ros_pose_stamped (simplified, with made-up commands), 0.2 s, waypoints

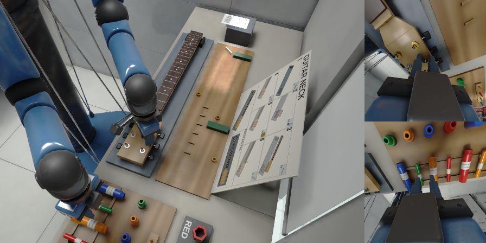R 373 -425 83, 0 0 -100, -1 -100 0, 23. L 413 -173 58, 0 0 -100, 76 -65 0, 20. Base. Camera 631 -537 742, -16 55 -82, 94 33 3
right_pose: {position: {x: 0.3731, y: -0.4246, z: 0.0833}, orientation: {x: -1.000, y: 0.007, z: 0.000, w: 0.000}}
right_gripper: {position: 0.0234}
left_pose: {position: {x: 0.4129, y: -0.1734, z: 0.0580}, orientation: {x: -0.910, y: -0.415, z: 0.001, w: 0.002}}
left_gripper: {position: 0.0198}
base: {forward: 0.0000, left: 0.0000, turn_left: 0.000}

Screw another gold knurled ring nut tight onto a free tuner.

right_pose: {position: {x: 0.3732, y: -0.4245, z: 0.0832}, orientation: {x: -1.000, y: 0.007, z: 0.001, w: 0.000}}
left_pose: {position: {x: 0.4129, y: -0.1735, z: 0.0586}, orientation: {x: -0.775, y: -0.631, z: -0.003, w: 0.000}}
